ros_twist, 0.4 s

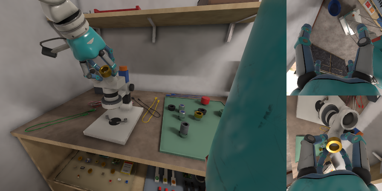R 436 -272 277, 22 -58 -79, 4 -80 60, 47, tips 0 -30 123, 30 0 123, 0 30 123, -30 0 123. L 374 303 486, -5 0 -100, 28 -96 -2, 126, tips 0 73 123, 73 0 123, 0 -73 123, -73 0 123. Base. Head -53 24. Camera 132 -73 342, 55 -73 -41, -80 -61 0

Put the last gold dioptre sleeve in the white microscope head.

right_twist: {linear: {x: -0.033, y: 0.018, z: 0.077}, angular: {x: 0.03, y: 0.01, z: -0.01}}
right_gripper: {position: 0.050}
right_thumb: {thumb_x: 0.000, thumb_y: -0.005, thumb_z: 0.000}
right_index: {index_x: 0.004, index_y: 0.000, index_z: 0.000}
right_middle: {middle_x: 0.000, middle_y: 0.006, middle_z: 0.000}
right_ring: {ring_x: -0.005, ring_y: 0.000, ring_z: 0.000}
left_twist: {linear: {x: 0.000, y: 0.000, z: 0.000}, angular: {x: 0.00, y: 0.00, z: 0.00}}
left_gripper: {position: 0.126}
left_thumb: {thumb_x: 0.000, thumb_y: 0.000, thumb_z: 0.000}
left_index: {index_x: 0.000, index_y: 0.000, index_z: 0.000}
left_middle: {middle_x: 0.000, middle_y: 0.000, middle_z: 0.000}
left_ring: {ring_x: 0.000, ring_y: 0.000, ring_z: 0.000}
cmd_vel: {linear: {x: 0.000, y: 0.000}, angular: {z: 0.000}}
head: {pan: 0.00, tilt: 0.00}
